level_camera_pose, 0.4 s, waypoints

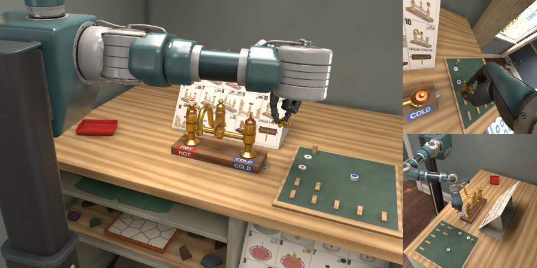R 248 462 1038, 0 100 -1, 92 1 38, 7, tips 15 30 124, 16 60 126, 6 45 63, -10 42 56, -22 42 50. Base. Camera 1512, 1 45 89, 100 -2 0
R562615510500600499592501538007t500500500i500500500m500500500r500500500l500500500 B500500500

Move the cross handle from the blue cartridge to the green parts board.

R592634488500600499592501538000t501510497i502490497r500499501
